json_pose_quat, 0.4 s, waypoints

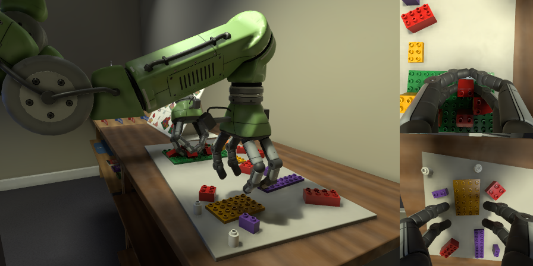R 425 -194 815, 0 0 -100, -14 99 0, 58, tips 18 -37 138, 18 37 138, -18 37 138, -18 -37 138. L 439 106 788, 1 -40 -92, -100 -4 0, 0, tips 18 10 141, 18 -2 139, -18 -21 146, -18 20 146. Base. Camera 174 -596 1018, 37 90 -23, 93 -38 0
{"right": {"position": [0.425, -0.194, 0.815], "rotation": [0.002, 0.070, -0.998, 0.000], "gripper": 0.058, "thumb": [0.018, -0.037, 0.138], "index": [0.018, 0.037, 0.138], "middle": [-0.018, 0.037, 0.138], "ring": [-0.018, -0.037, 0.138]}, "left": {"position": [0.439, 0.106, 0.788], "rotation": [0.143, 0.706, -0.678, 0.146], "gripper": 0.000, "thumb": [0.018, 0.010, 0.141], "index": [0.018, -0.002, 0.139], "middle": [-0.018, -0.021, 0.146], "ring": [-0.018, 0.020, 0.146]}, "base": [0.000, 0.000, 0.000]}

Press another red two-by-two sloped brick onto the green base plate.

{"right": {"position": [0.426, -0.194, 0.815], "ring": [-0.018, -0.038, 0.138]}, "left": {"position": [0.439, 0.106, 0.787], "gripper": 0.015, "thumb": [0.018, 0.015, 0.143], "index": [0.018, -0.008, 0.141], "middle": [-0.018, -0.006, 0.141], "ring": [-0.018, 0.005, 0.140]}}
